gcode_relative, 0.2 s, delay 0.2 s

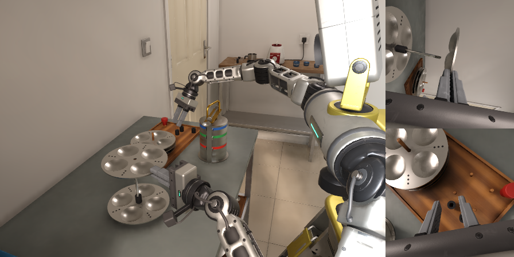R 556 -473 69, 40 31 -87, 61 -79 0, 34. L 497 62 169, 84 -54 0, 0 0 100, 3. Base. Camera 302 654 581, 15 -89 -43, -99 -15 -2

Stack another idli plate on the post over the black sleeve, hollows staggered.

T1 G91 G1 X0.0 Y0.0 Z-4.6
T2 G91 G1 X0.4 Y0.4 Z-2.1 A0.0 B0.0 C0.0 S0.0
